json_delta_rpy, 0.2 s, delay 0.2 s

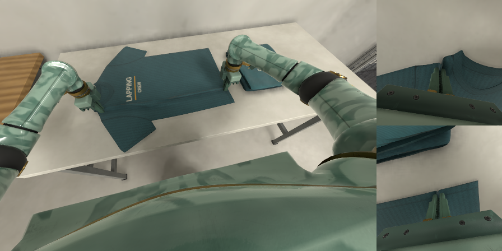R 555 -308 15, -1 -1 -100, -100 1 1, 4. L 559 315 15, 0 0 -100, 100 0 0, 4. Base. Camera 141 -14 515, 43 -10 -90, -22 -97 0

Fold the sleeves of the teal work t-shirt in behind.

{"right": {"position": {"x": 0.0, "y": -0.5, "z": 1.0}, "grip": 0.01}, "left": {"position": {"x": -0.1, "y": 0.1, "z": 2.0}, "grip": 0.02}}
